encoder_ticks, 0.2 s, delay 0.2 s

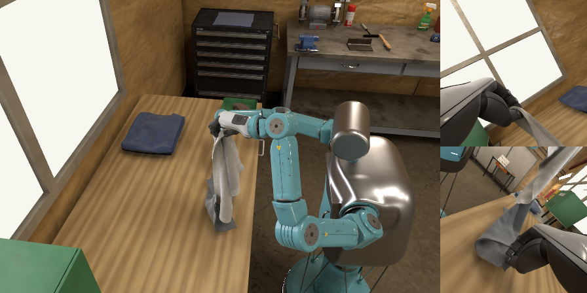R joints 92 36 -73 52 119 -81 -76, 621 -226 889, 0 11 -99, 3 99 11, 0, tips 16 42 123, 22 55 125, 4 56 125. L joints 131 34 -53 84 72 -88 47, 562 153 1362, 42 -34 -84, -88 7 -47, 0, tips 17 -40 124, 22 -55 125, 6 -56 125. Torso joints 209. Base. Camera 447 947 1979, 11 -76 -64, -99 -15 1
3090,2455,1217,2636,3398,1127,1179,0,16,42,123,22,55,125,4,56,125,3541,2432,1443,3002,2870,1049,2586,0,17,-40,124,22,-55,125,6,-56,125,209,0,0,2048

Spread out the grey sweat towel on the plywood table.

3095,2500,1250,2591,3422,1106,1169,0,21,77,103,19,31,113,5,44,119,3440,2510,1461,3037,2921,1144,2589,0,21,-77,103,19,-30,112,5,-44,118,209,0,0,2048
